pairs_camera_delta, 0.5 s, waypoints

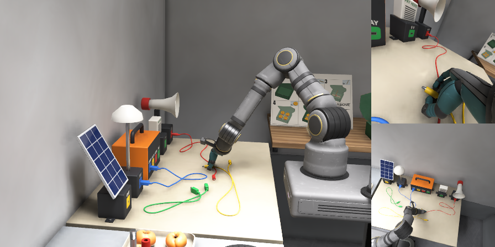R 87 172 1677, -35 90 26, 10 -24 96, 13, tips 14 21 91, 14 58 92, 6 36 62. Base. Camera 579, 1 -97 -25

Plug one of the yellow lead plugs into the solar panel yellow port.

position x=+1 y=+1 z=+0 grip=-9 thumb thumb_x=+1 thumb_y=+5 thumb_z=+0 index index_x=+1 index_y=-10 index_z=+0 middle middle_x=-1 middle_y=+0 middle_z=+0 | base forward=+0 left=+0 turn_left=+0.0
